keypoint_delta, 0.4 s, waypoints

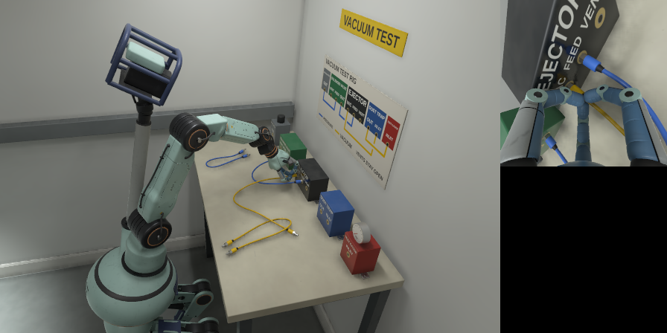R 198 863 1247, 59 80 9, -79 60 -12, 3, tips 0 -8 128, 10 4 132, -9 4 132. Base. Camera 911, 1 55 84, 100 -2 0

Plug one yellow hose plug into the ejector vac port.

R500500500517488503485512498t500487506i507506500m493505501
